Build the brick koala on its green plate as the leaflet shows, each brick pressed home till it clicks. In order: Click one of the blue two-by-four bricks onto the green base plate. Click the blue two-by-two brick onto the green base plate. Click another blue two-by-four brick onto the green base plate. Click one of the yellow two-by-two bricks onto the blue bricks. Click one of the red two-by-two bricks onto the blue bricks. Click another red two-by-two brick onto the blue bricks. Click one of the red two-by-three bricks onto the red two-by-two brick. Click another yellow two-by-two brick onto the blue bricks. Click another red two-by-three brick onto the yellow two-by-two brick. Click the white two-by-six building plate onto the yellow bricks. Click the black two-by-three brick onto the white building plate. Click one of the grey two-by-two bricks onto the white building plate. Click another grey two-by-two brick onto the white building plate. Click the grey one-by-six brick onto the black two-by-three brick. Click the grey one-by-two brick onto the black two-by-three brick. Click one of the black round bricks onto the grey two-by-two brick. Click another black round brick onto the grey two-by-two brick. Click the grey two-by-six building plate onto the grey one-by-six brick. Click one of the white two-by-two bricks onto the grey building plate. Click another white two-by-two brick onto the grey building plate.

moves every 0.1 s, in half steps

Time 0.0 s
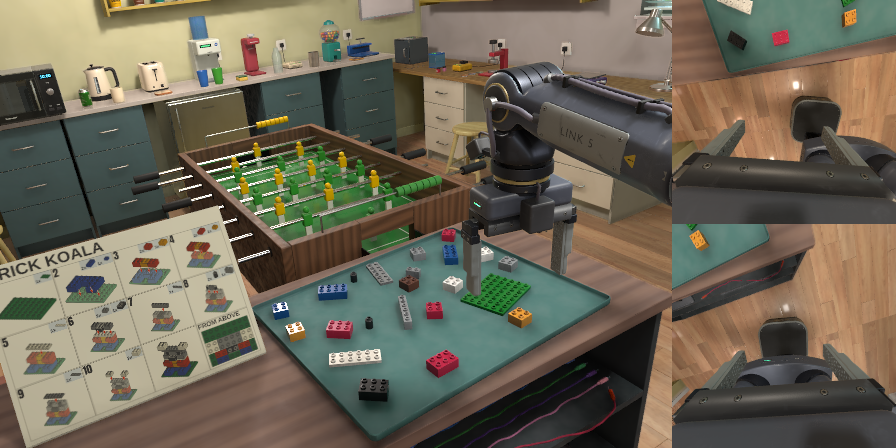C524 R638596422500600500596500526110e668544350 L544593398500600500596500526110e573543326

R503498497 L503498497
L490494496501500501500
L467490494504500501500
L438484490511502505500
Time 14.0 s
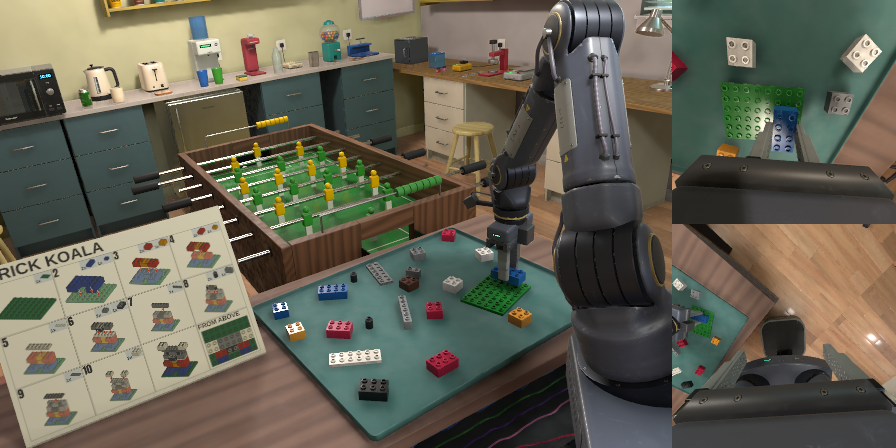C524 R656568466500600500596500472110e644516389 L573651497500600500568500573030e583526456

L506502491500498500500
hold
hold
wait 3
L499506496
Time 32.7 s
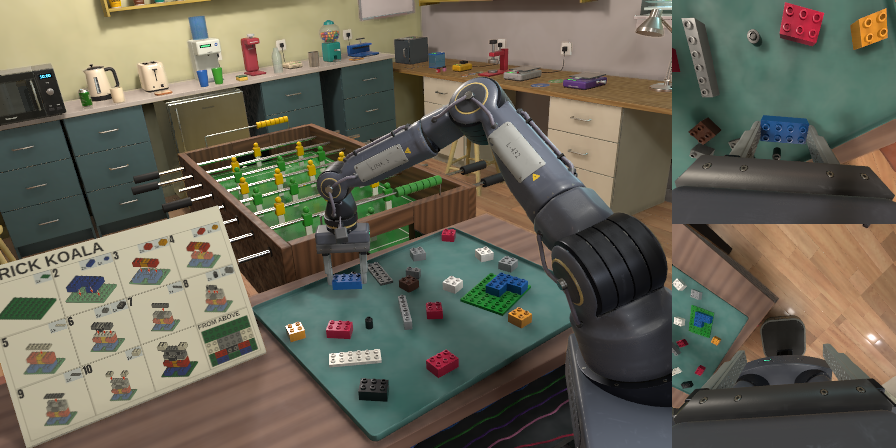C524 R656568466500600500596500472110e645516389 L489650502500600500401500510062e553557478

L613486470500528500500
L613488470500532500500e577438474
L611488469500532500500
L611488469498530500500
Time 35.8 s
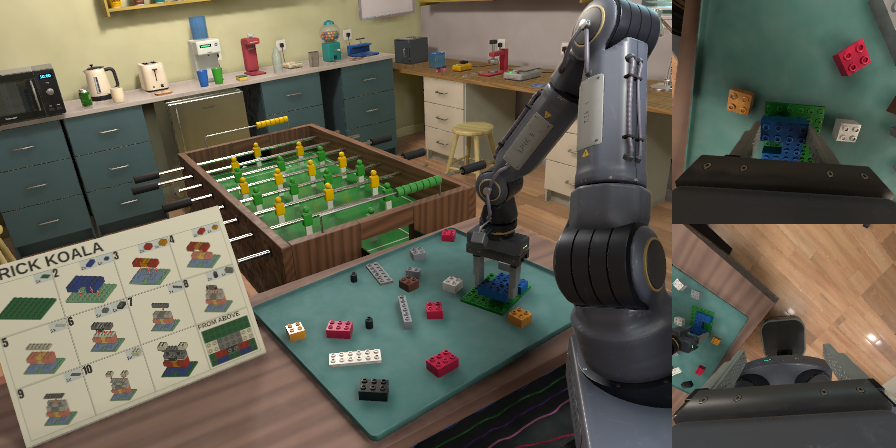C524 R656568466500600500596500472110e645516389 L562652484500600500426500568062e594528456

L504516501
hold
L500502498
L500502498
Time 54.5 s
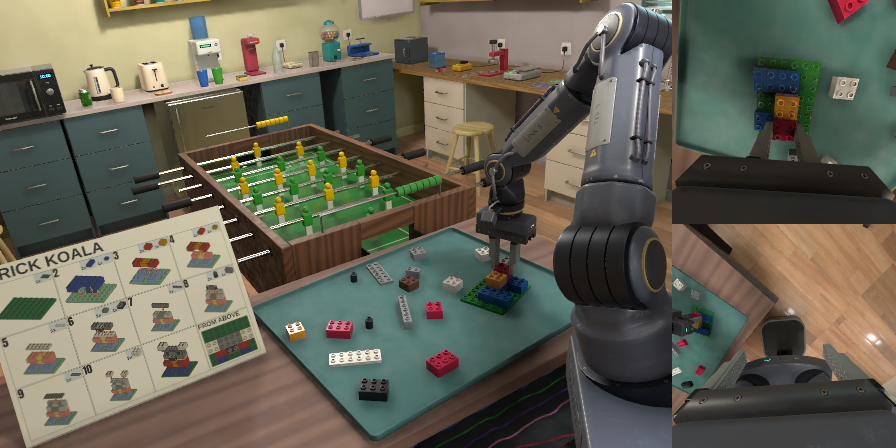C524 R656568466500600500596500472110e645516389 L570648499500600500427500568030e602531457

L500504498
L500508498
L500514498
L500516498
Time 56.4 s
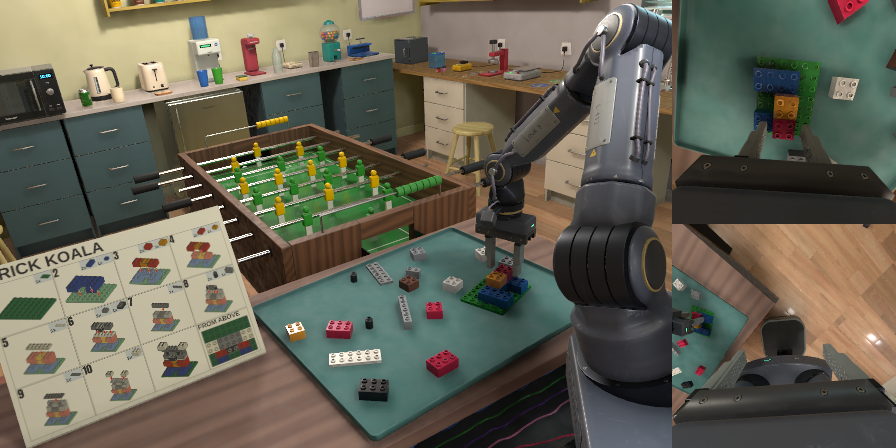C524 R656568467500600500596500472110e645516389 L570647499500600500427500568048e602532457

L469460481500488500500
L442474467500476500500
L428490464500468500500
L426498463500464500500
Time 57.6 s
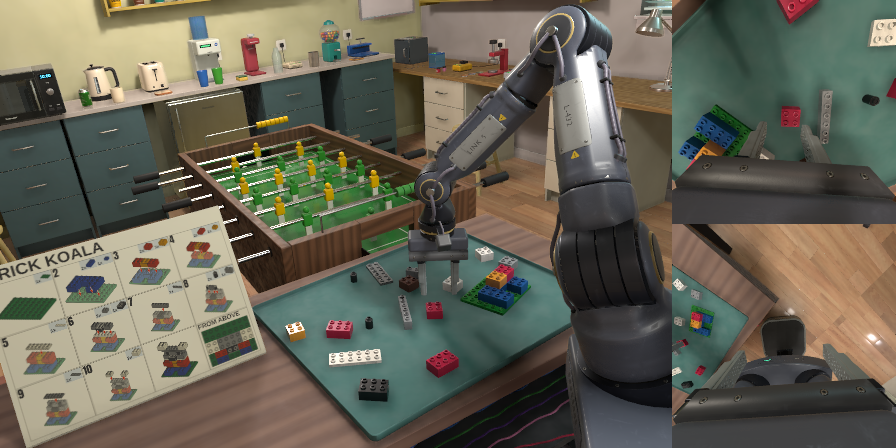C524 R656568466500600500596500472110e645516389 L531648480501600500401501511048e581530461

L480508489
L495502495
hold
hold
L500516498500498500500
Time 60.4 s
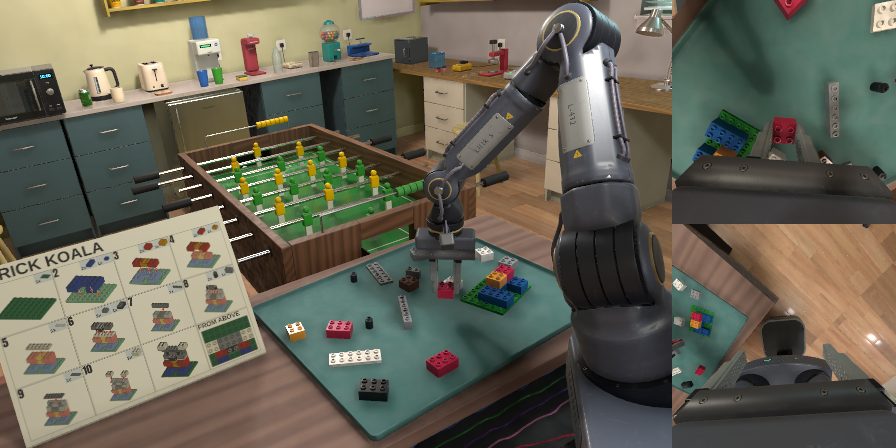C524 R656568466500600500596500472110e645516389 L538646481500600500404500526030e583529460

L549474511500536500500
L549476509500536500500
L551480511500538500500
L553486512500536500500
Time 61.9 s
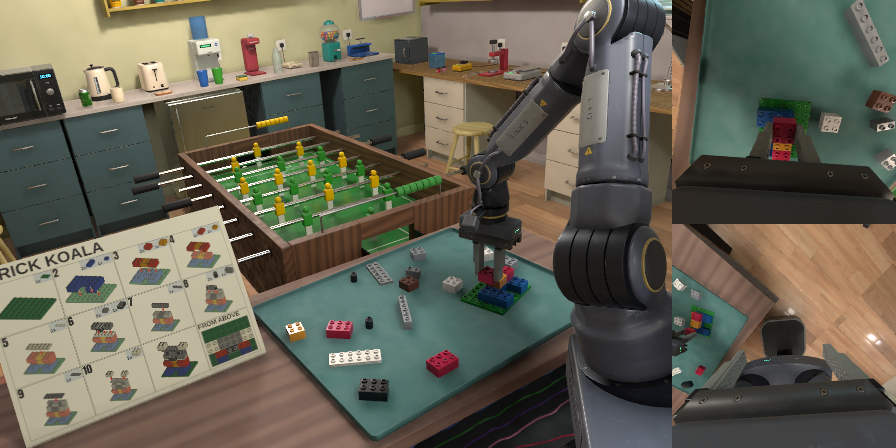C524 R656568466500600500596500472110e645516389 L559644487500600500426500568030e593525451

L500510498
L500520498
L500526500
L504522501
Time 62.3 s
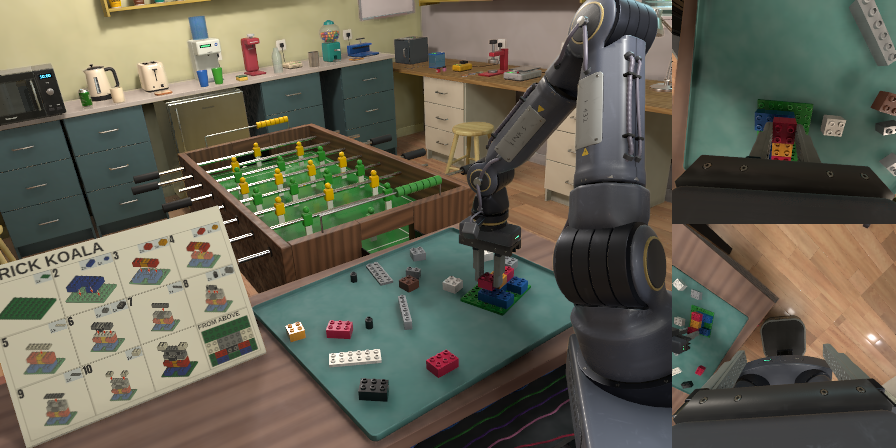C524 R656568466500600500596500472110e645516389 L559648487500600500426500568030e593526454

L502514500
L502506498
L500502498
L500504498
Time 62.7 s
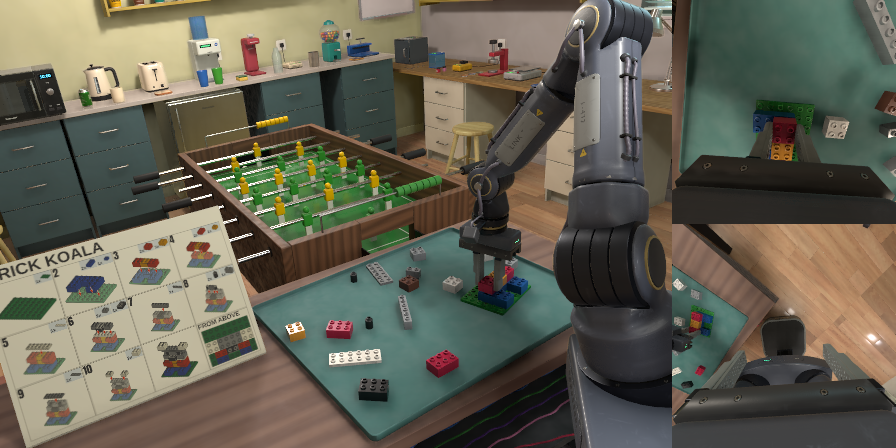C524 R656568466500600500596500472110e645516389 L559650487500600500426500568030e592528456

L500508498
L500514498
L500516498
L500516498
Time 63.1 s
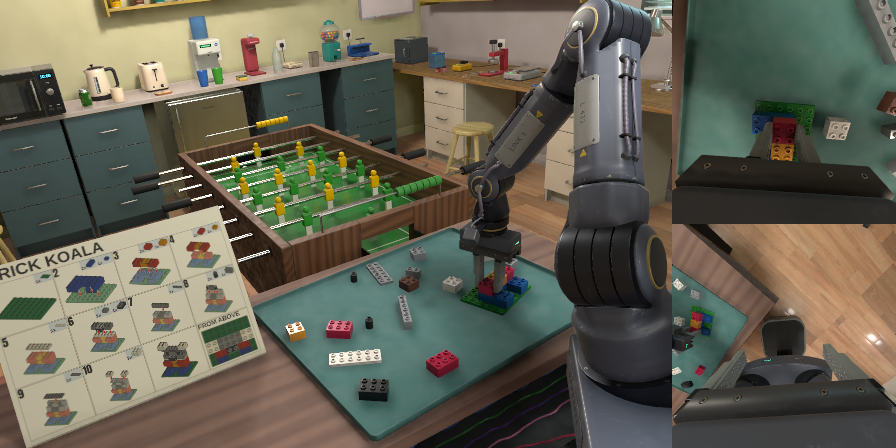C524 R656568466500600500596500472110e644516389 L559651487500600500426500568030e592528457

L500518498
hold
hold
L500508498500500500518
L500500498
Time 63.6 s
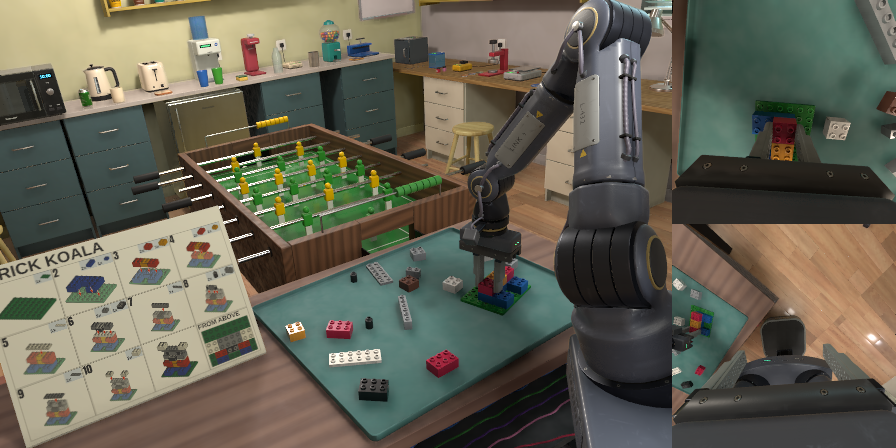C524 R656568466500600500596500472110e644516389 L559651487500600500427500568030e592528457

hold
hold
hold
L501496496
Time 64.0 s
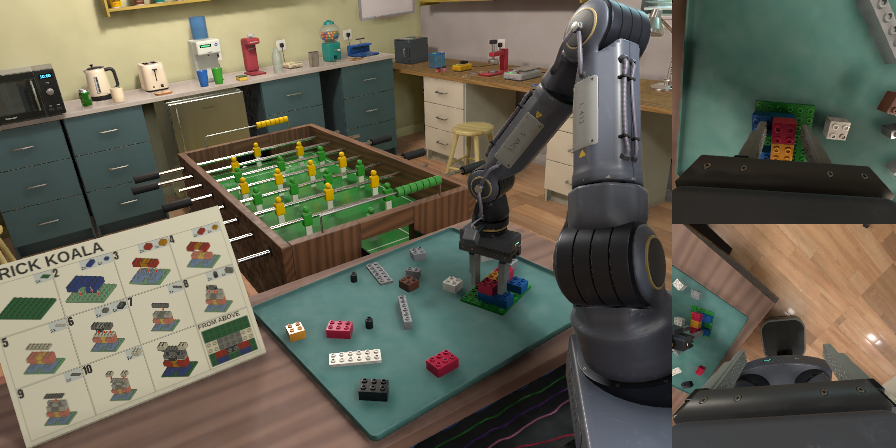C524 R656568466500600500596500472110e645516389 L559651487500600500426500568048e592528457

hold
hold
hold
L500476498
L497456493
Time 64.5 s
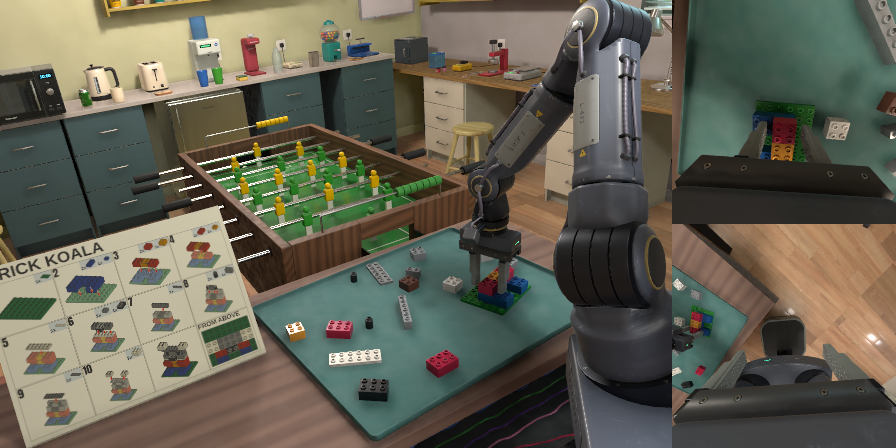C524 R656568467500600500596500472110e645516389 L559650487500600500426500568048e592527455

L481454467500504500500
L461468436500508500500
L447484415500510500500
L443496408500514500500
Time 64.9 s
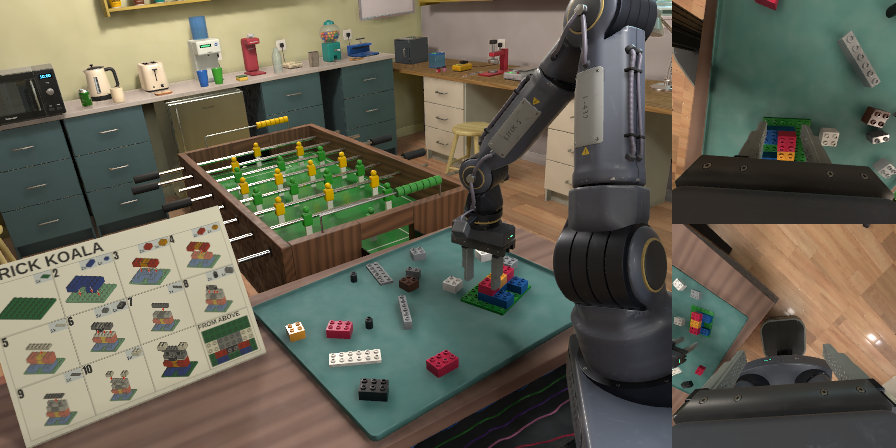C524 R656568466500600500596500472110e645516389 L552643476500600500430500571048e586520446

L441500407500514500500
L439500405500514500500
L441504405500514502500
L443508408500516502500
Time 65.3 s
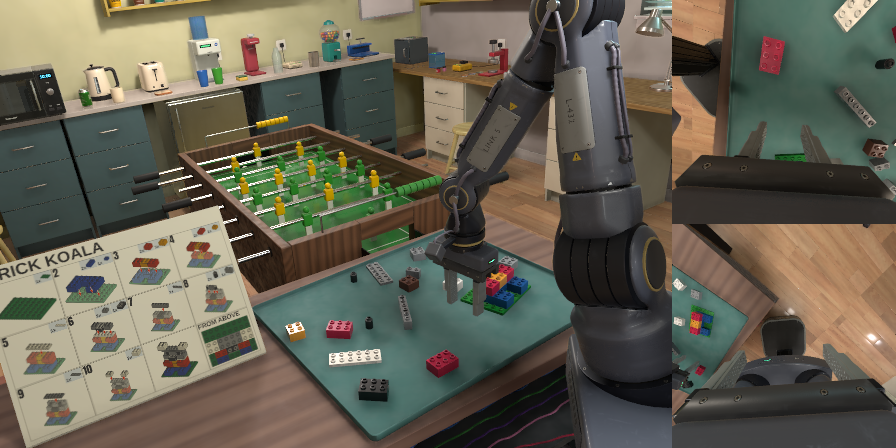C524 R656568466500600500596500472110e645516389 L539643457501600501437500578048e571516436

L444514412498514502500
L447518417498512502500
L459518436500508502500
L473516455
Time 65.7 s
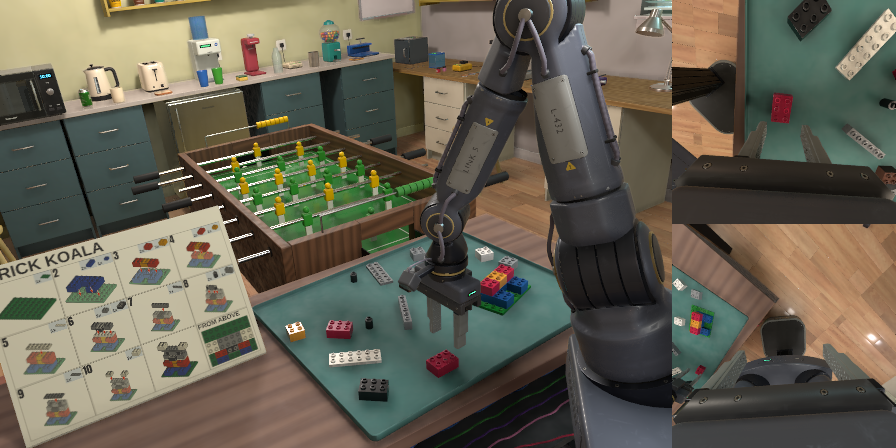C524 R656568466500600500596500472110e645516389 L529647441500600501445500583048e557516429

L489510477
L498502491
hold
hold
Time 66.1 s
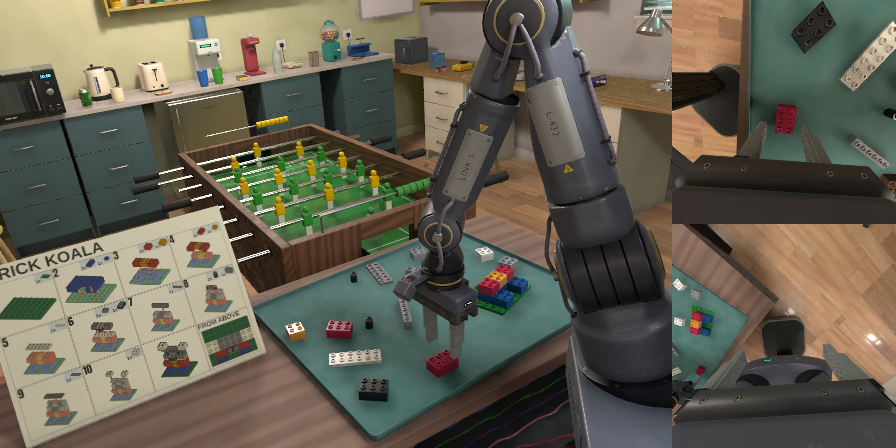C524 R656568466500600500596500472110e645516389 L527648438500600500445500583048e554516429

L498516500500502500500
L498532500500506500500
L498542500
L500540500500502500500
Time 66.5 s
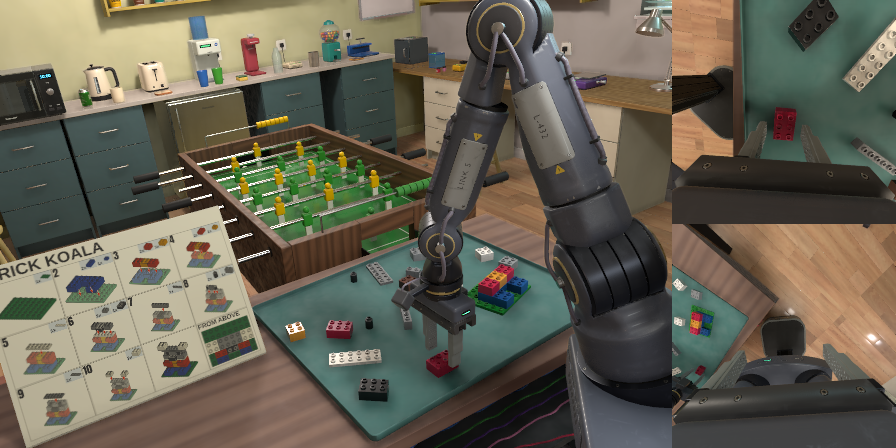C524 R656568466500600500596500472110e645516389 L527654438500600500447500585048e549520435

L501526496
L503510497
hold
hold
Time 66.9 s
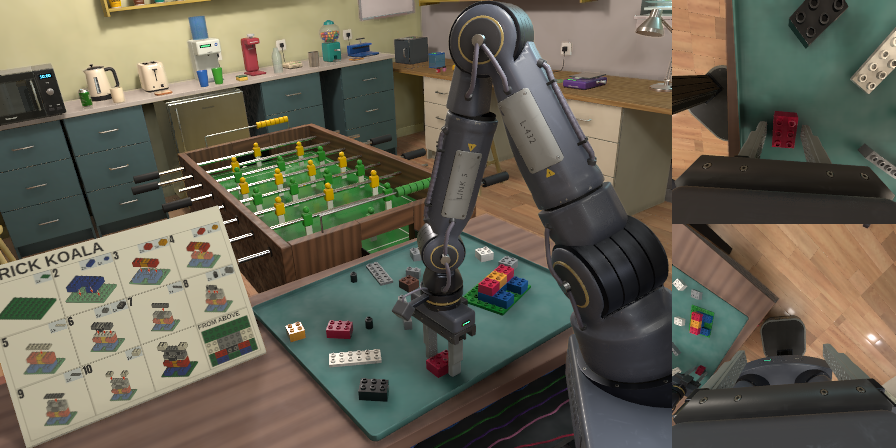C524 R656568466500600500596500472110e645516389 L527658438500600500447500585048e545523438

L500496498500500500460
L500498498500500500460
L500498498500500500460
hold
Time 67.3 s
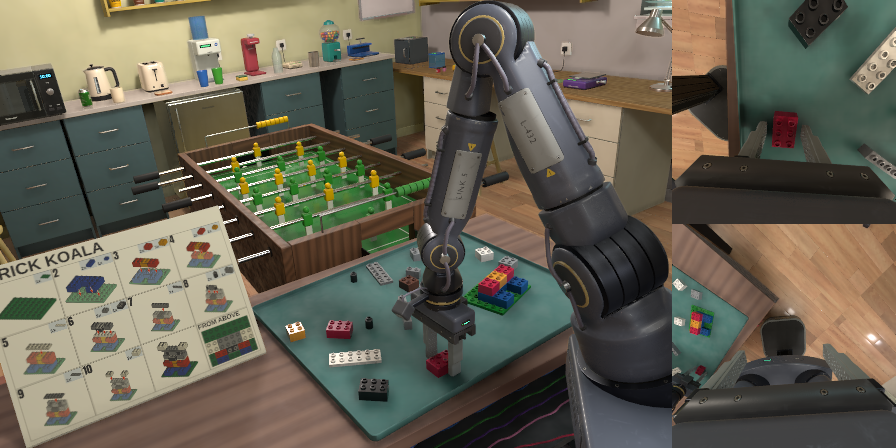C524 R656568466500600500596500472110e645516389 L527657438500600500447500585045e546523438

L502498498500500500460
L502498498500500500469
hold
hold
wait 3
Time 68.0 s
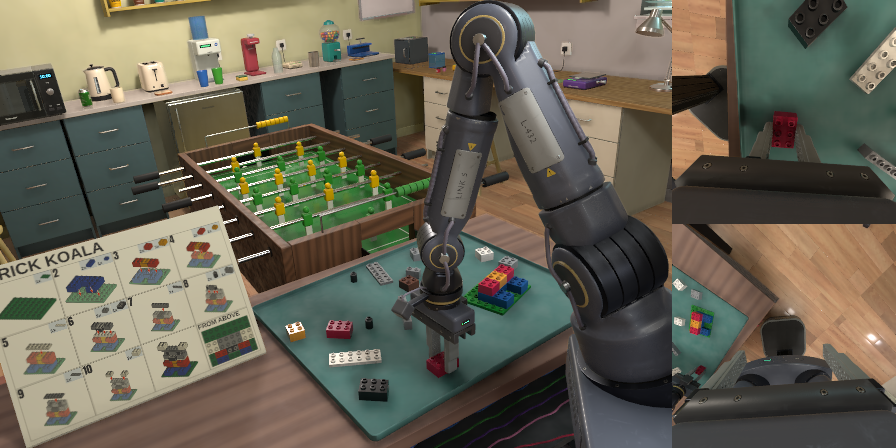C524 R656568466500600500596500472110e645516389 L527657438500600500447500585030e546523438

L504474501
L508452508502504500500
L528454533502516500500e545468455
L545468555500528500500e535480471
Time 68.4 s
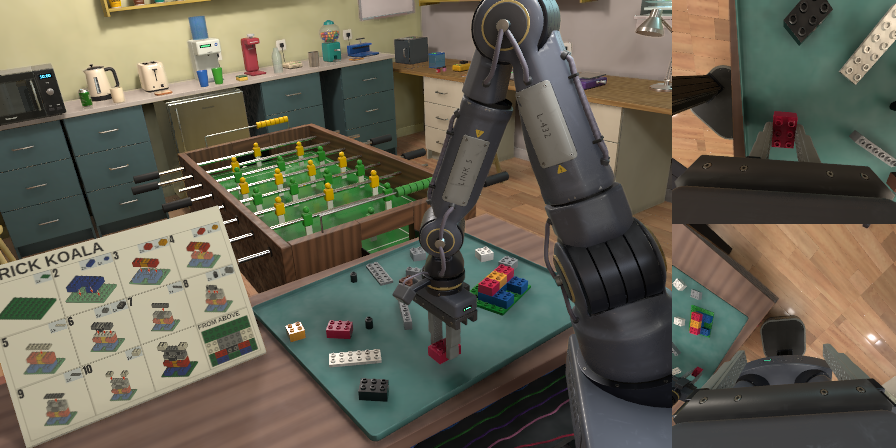C524 R656568466500600500596500472110e645516389 L528651440500600501449499586030e553518431

L549476564498536500500e531488490
L548480560500538500500
L545484555502540500500
L543484555502540500500
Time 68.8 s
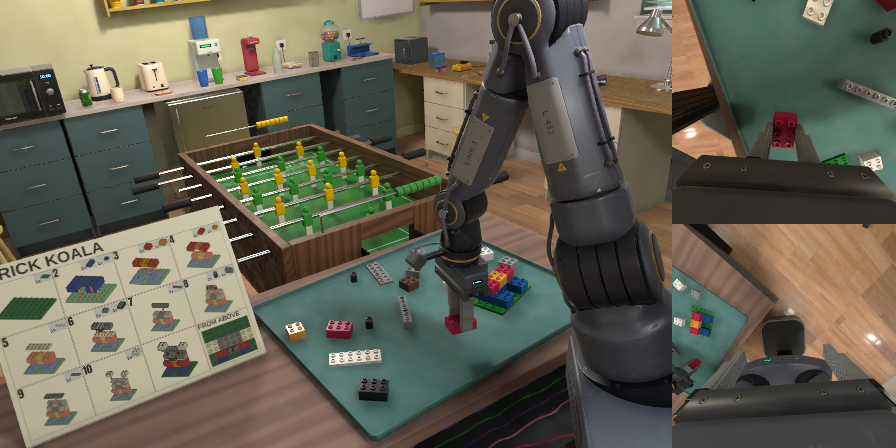C524 R656568466500600500596500472110e644516389 L539647454500600500476500597030e559516431

L543484555500540500500
L544486553500540500500
L544486553500540498500
L544484553500540498500
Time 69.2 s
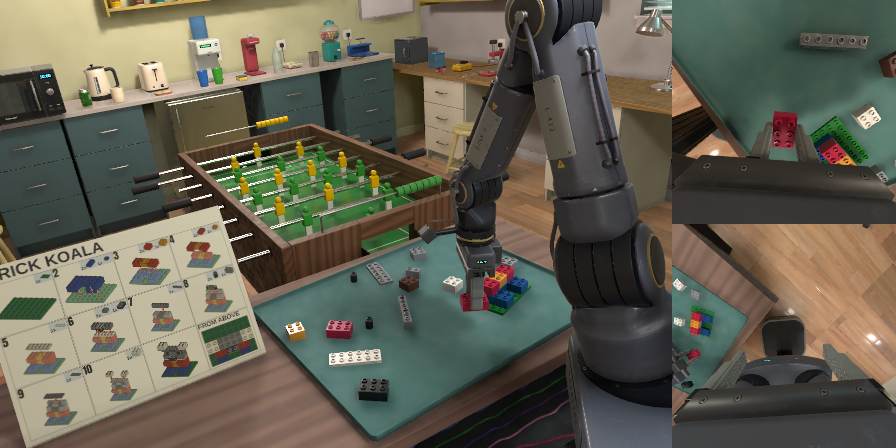C524 R656568466500600500596500472110e644516389 L546644464500600500502500600030e564516433

L542484550500540500500
L542484552502540500500
L542486552502540498500
L542486552500540498500
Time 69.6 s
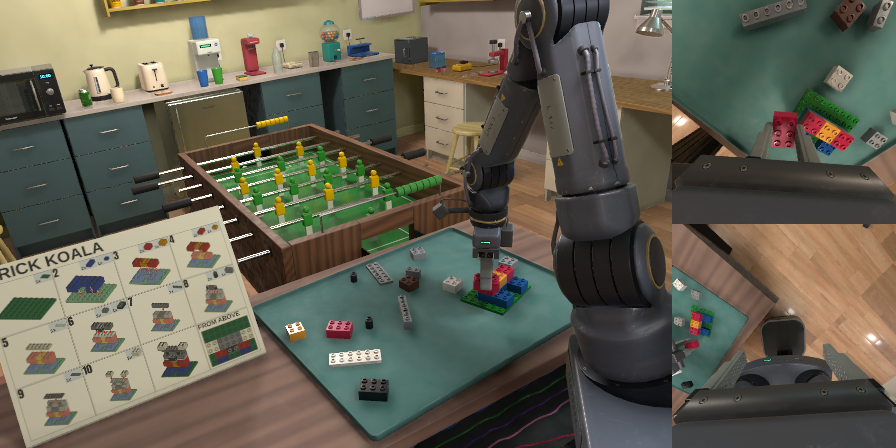C524 R656568466500600500596500472110e644516389 L556641477500600500533500594030e567516436

L544490553500540500500
L544494553500538500500
L547500557500538500500
L547508557500534500500
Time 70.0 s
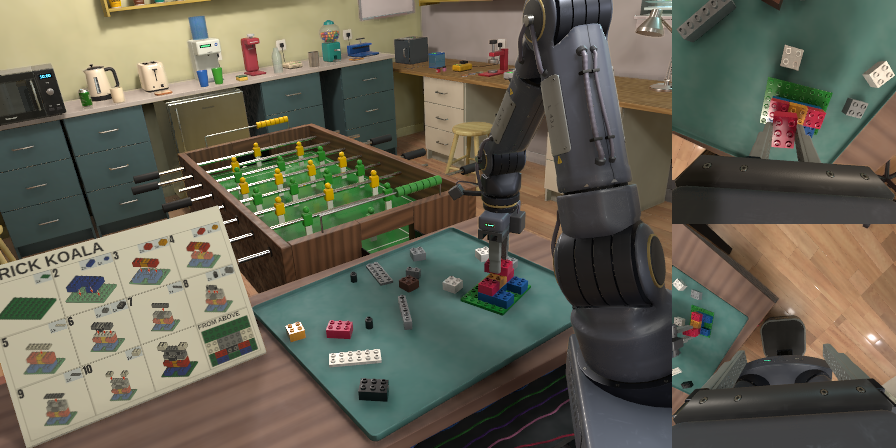C524 R656568466500600500596500472110e645516389 L564640487500600500556500583030e572518443

L540512550502524498500
L531514537502512498500
L517508518
L507502506
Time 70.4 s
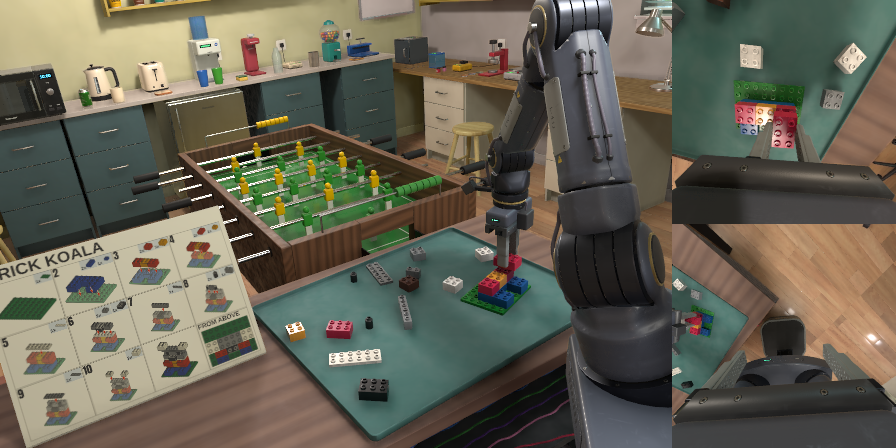C524 R656568466500600500596500472110e645516389 L572643498500600500568500574030e576522450

L502498498500500500500
hold
hold
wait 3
L499506496
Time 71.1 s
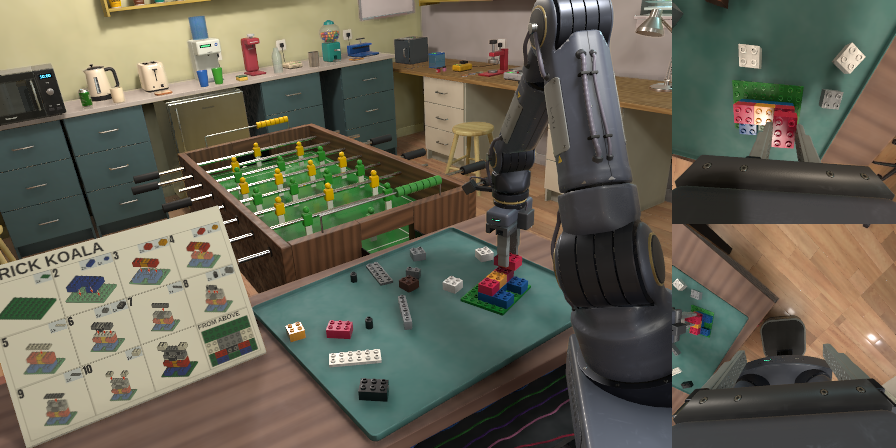C524 R656568466500600500596500472110e645516389 L572643498500600500568500574030e576522450

L499512496
L500512498
hold
L500502498
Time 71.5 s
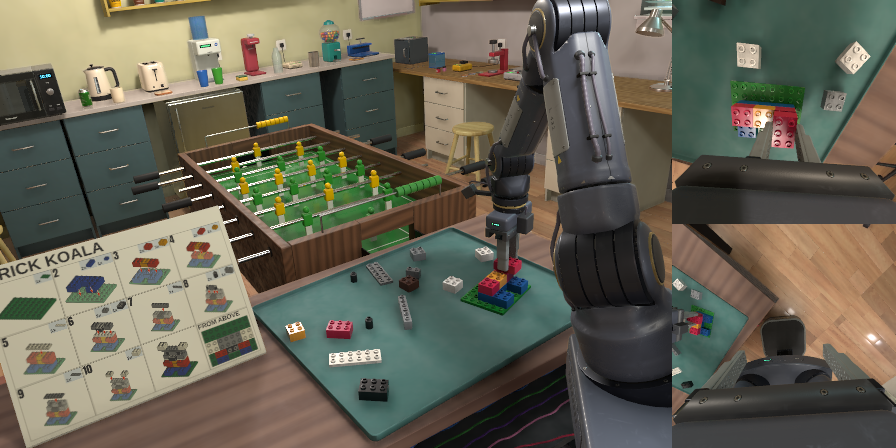C524 R656568466500600500596500472110e645516389 L572645498500600500568500574030e576523451

L500504498
L501508496
L501514496
L500518498
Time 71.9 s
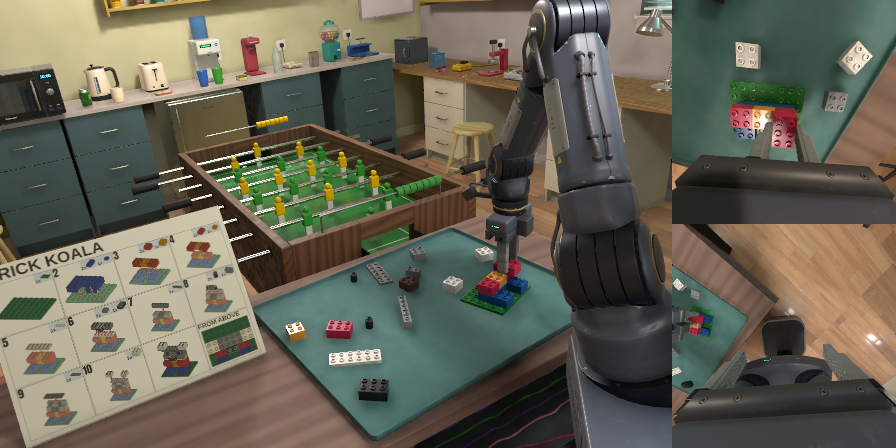C524 R656568466500600500596500472110e644516389 L572646498500600500568500574030e576524452

L500516498
L500518498
hold
hold
L501508496500500500518
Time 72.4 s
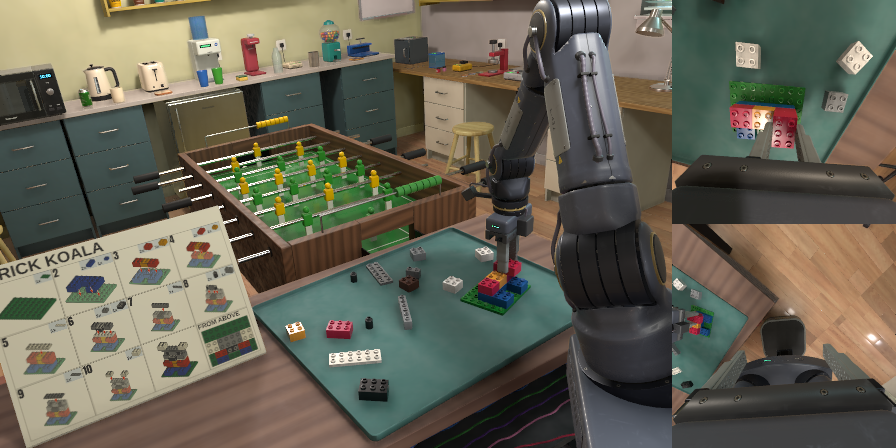C524 R656568466500600500596500472110e644516389 L572646498500600500568500574030e576524453

L501500496
hold
L500498498
hold
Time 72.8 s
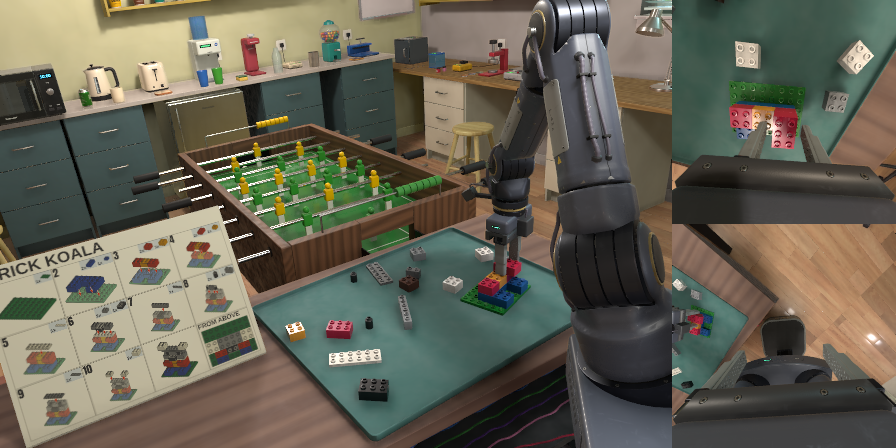C524 R656568467500600500596500472110e645516389 L572646498500600500568500574048e576524452

hold
hold
hold
L500476498
L495456497
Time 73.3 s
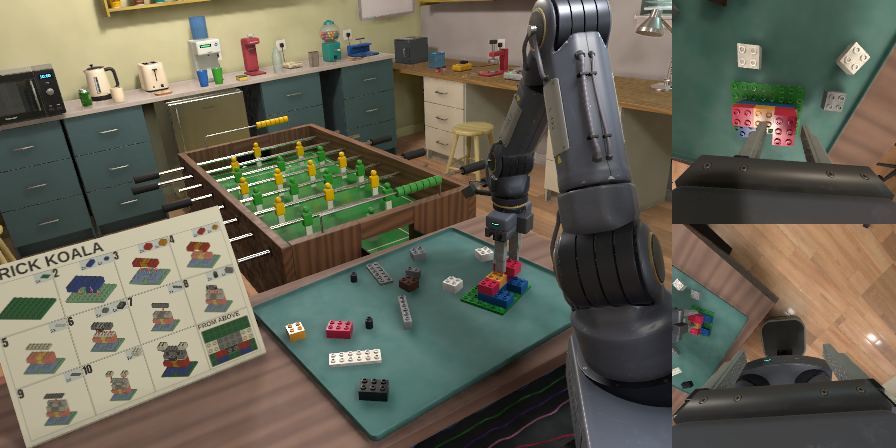C524 R656568467500600500596500472110e645516389 L571643498500600500568500574048e576523451

L464456488500496500500
L429470480500490500500
L401488474500480500500
L393498472500472500500
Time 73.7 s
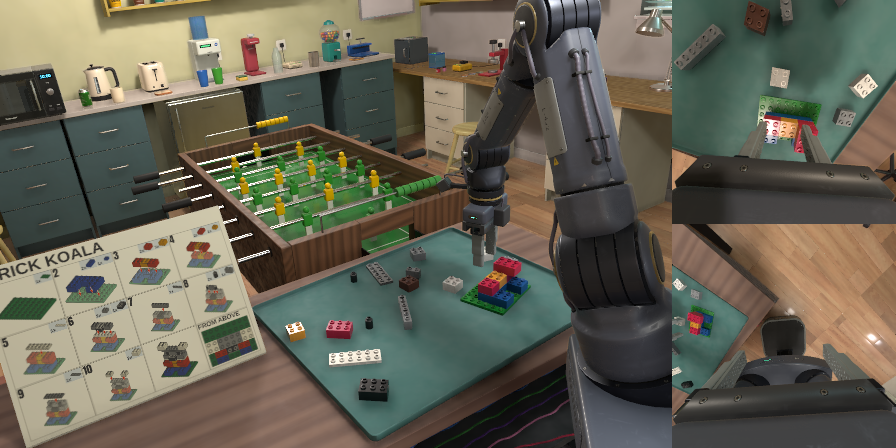C524 R656568466500600500596500472110e645516389 L559638495500600500562500578048e569520445

L393504472500468500500
L395504473500466500500
L393504472500466502500
L395504473500466502500
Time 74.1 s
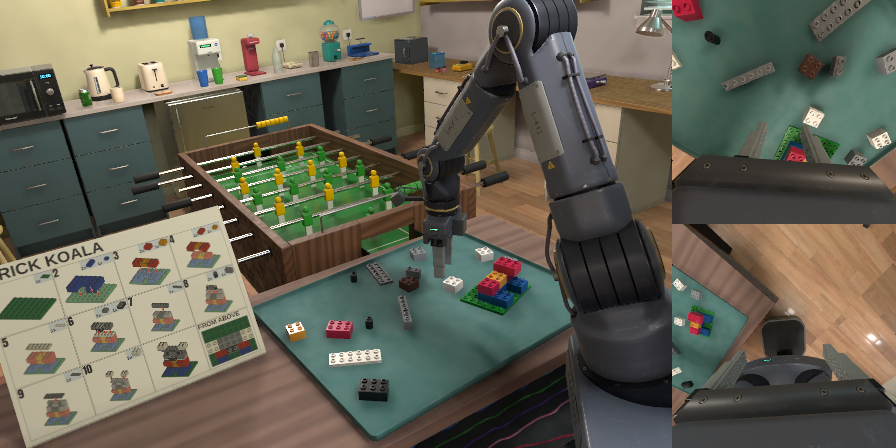C524 R656568466500600500596500472110e645516389 L533640489500600500539500592048e561521445

L393504473500466502500
L395504473500466500500
L395504473500466500500
L393504472502466502500
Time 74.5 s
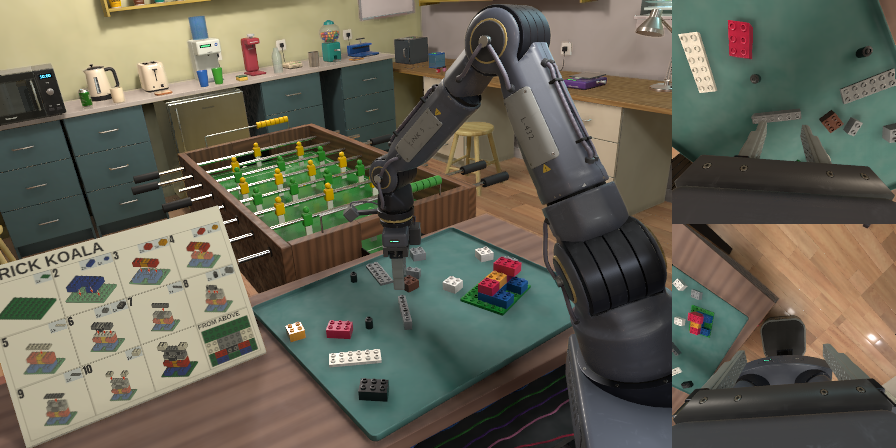C524 R656568466500600500596500472110e645516389 L511641483501600500515500599048e554525448

L396504471502466502500
L396504471500466500500
L395504473500466500500
L393506472500466500500
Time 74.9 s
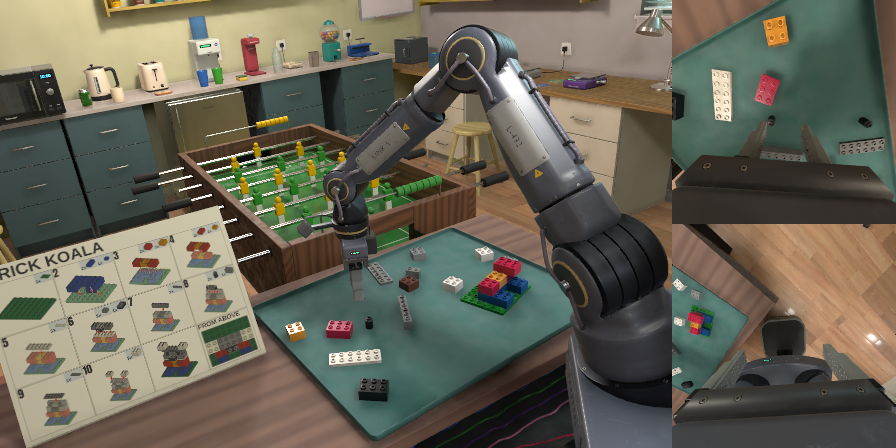C524 R656568466500600500596500472110e645516389 L492642479501600500494500600048e545532453

L393506472500466502500
L395510473500466502500
L401516474502472502500
L407520475502480500500
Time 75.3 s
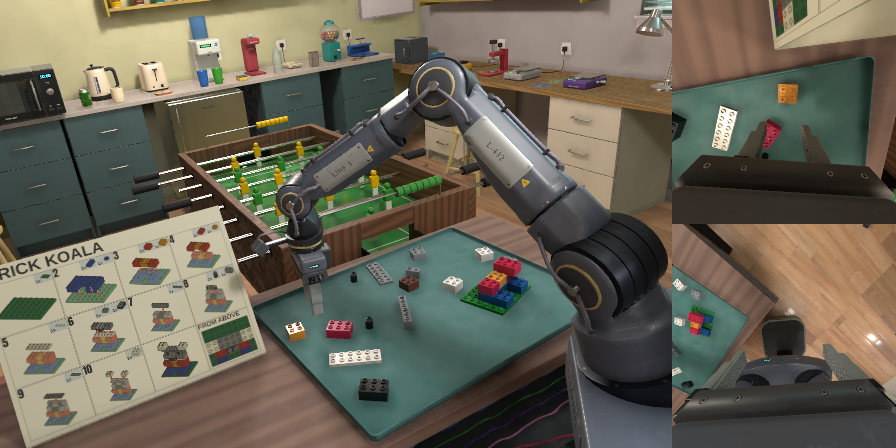C524 R656568466500600500596500472110e645516389 L467645473500600500469500595048e533543457

L429520480500490500500
L450516485500496500500
L477508493
hold
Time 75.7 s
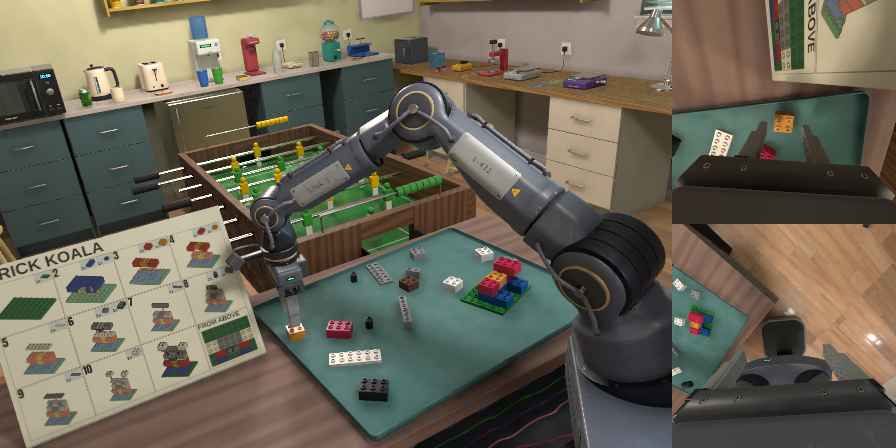C524 R656568466500600500596500472110e645516389 L458648471501600500466500594048e525551457

L502498498
hold
L502502498
L502516498
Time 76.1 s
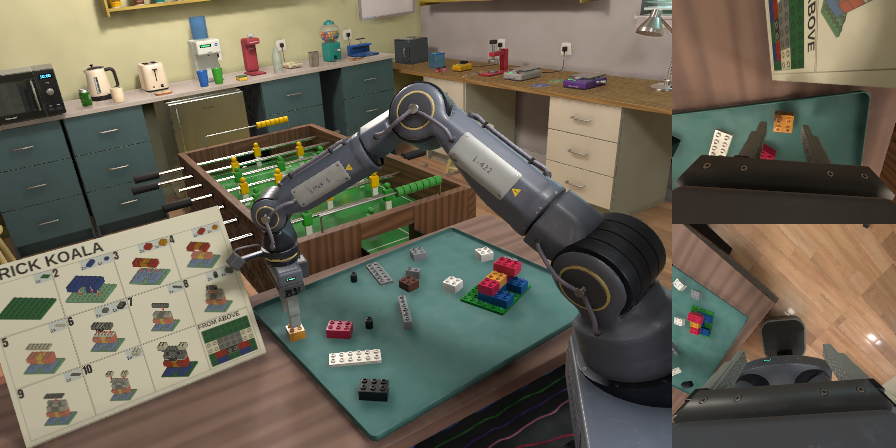C524 R656568466500600500596500472110e645516389 L458649471500600500466500594048e525551457

L504532499
L505540497
L503538497500502502500
L503524497
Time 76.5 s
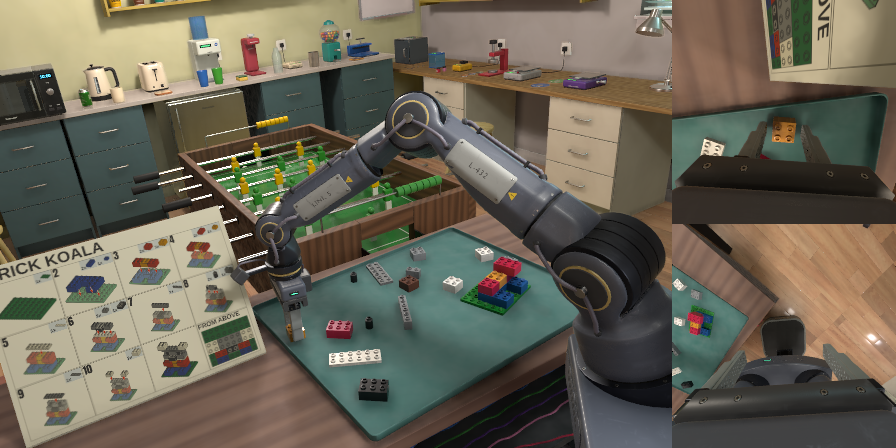C524 R656568466500600500596500472110e645516389 L459656471500600500466500594048e524555459

hold
hold
hold
L500498498502500500460
L500498498502500500460
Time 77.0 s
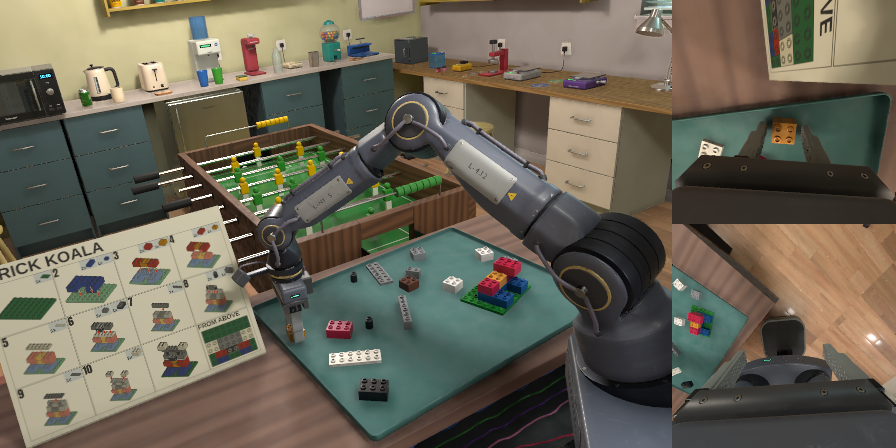C524 R656568466500600500596500472110e645516389 L459658471500600500467500594048e524555459

L500498498500500500460
hold
L500498498500500500465
hold
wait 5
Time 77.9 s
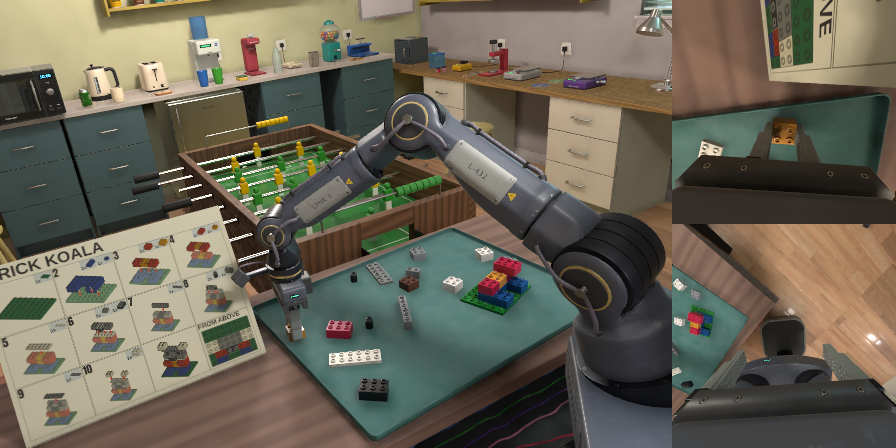C524 R656568466500600500596500472110e645516389 L459657471500600500467500594030e523556459

L503474497e510492502
L511450498
L541438507500496500500
L573444514500492500500
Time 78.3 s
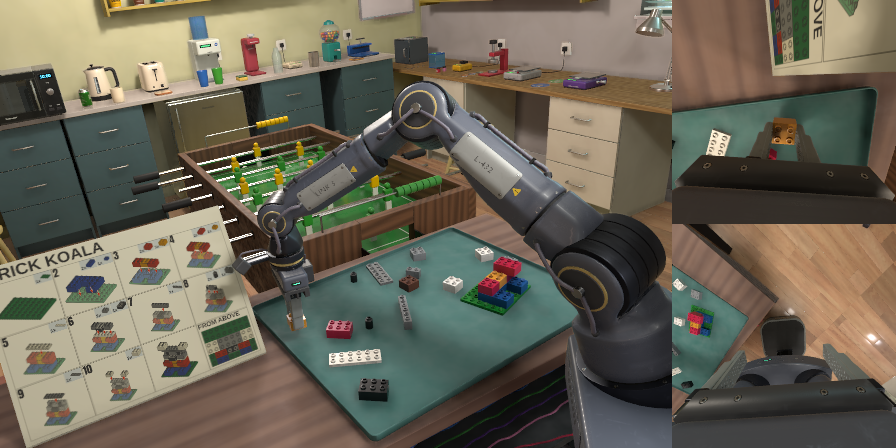C524 R656568466500600500596500472110e645516389 L462650471500600500466500594030e528550459

L596460519500488500500
L606476519500486498500
L612484521500484498500
L613484519498484500500
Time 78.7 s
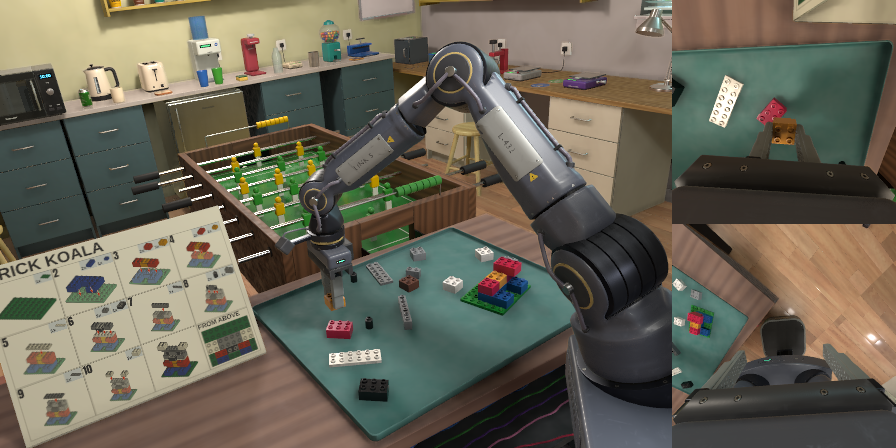C524 R656568466500600500596500472110e645517389 L480644475500600500458499591030e542537457

L614482521498484500500
L612482521500484500500
L612484521500484500500
L610484520500484498500
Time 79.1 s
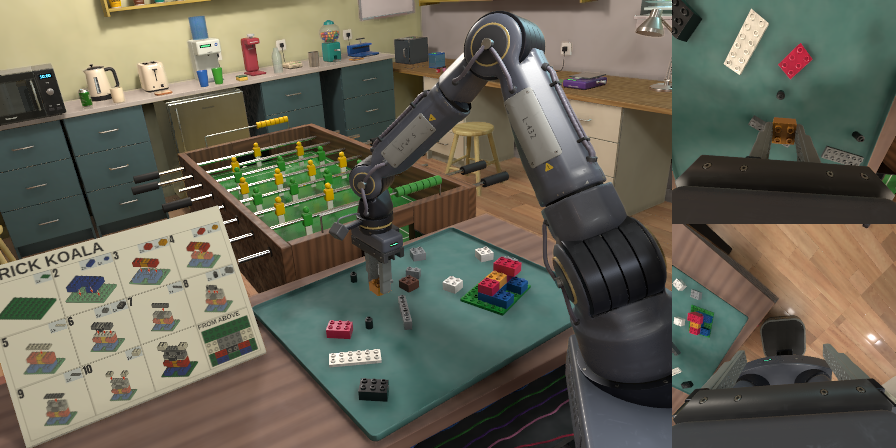C524 R656568466500600500596500472110e645517389 L506641480499600500447500585030e556528453

L612484521500484498500e567472484
L612482521500482500500e569476484
L614484523500482500500e569478484
L612484523500484500500
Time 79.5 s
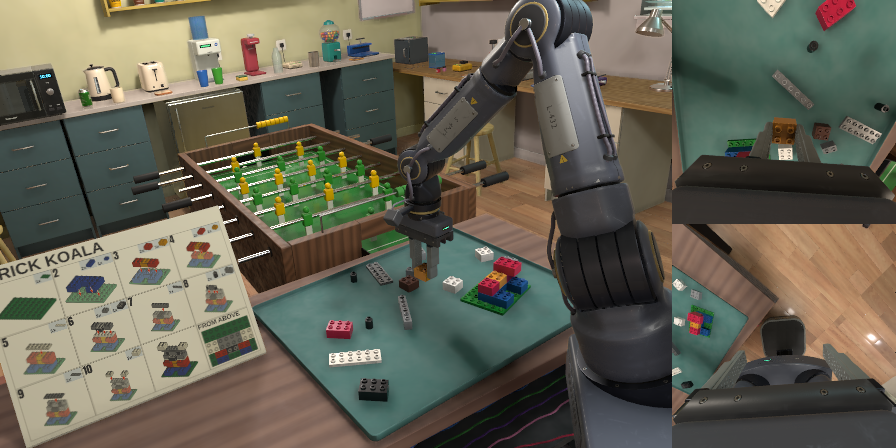C524 R656568466500600500596500472110e645516389 L526638484500600500438500578030e570522449

L610486520500484500500
L612490521500484500500
L608500520500486498500
L602510518500490498500
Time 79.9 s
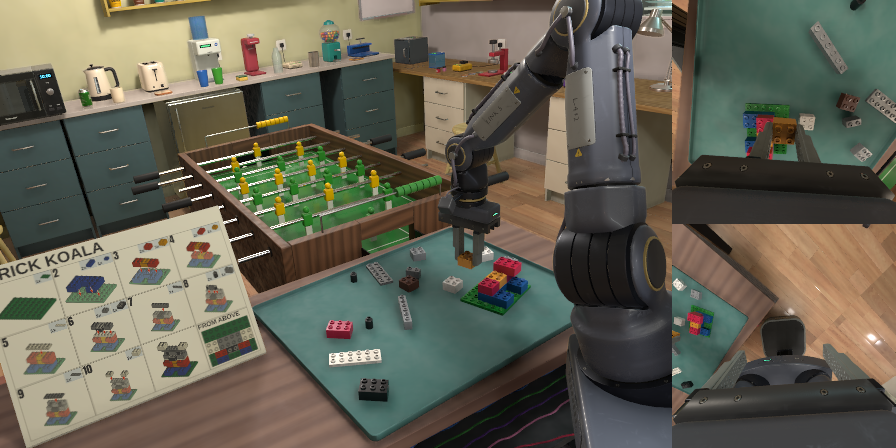C524 R656568466500600500596500472110e644516389 L552636490500600500428500570030e585521447

L579516513
L554516508
L526508504
L508502500
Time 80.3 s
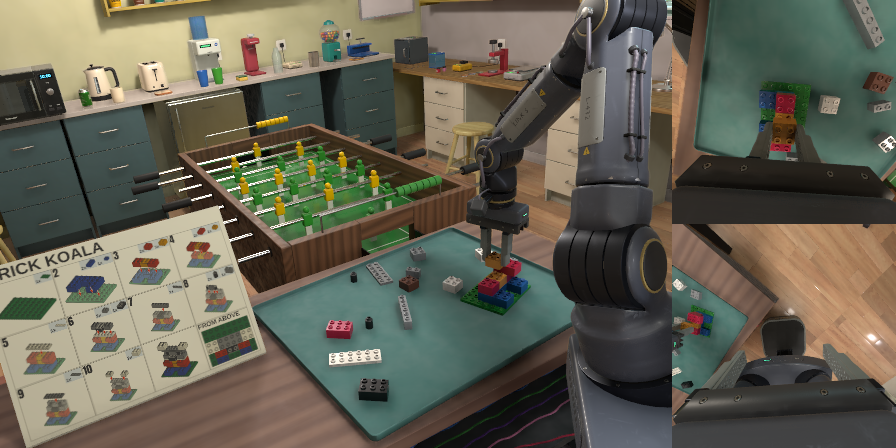C524 R656568466500600500596500472110e644516389 L564639492500600500427500568030e592522448

hold
L500498498
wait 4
L500510498
L500522498
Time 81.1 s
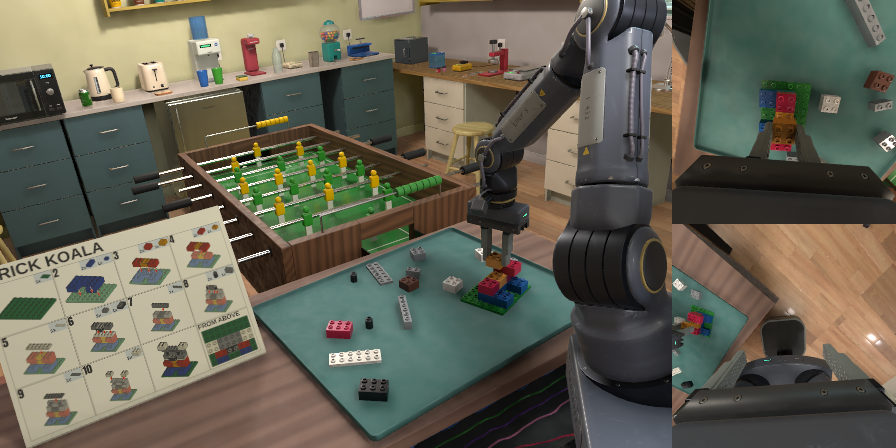C524 R656568466500600500596500472110e645516389 L564640492500600500427500568030e592522448

L502526500
L502522500
L502514500
L502506498
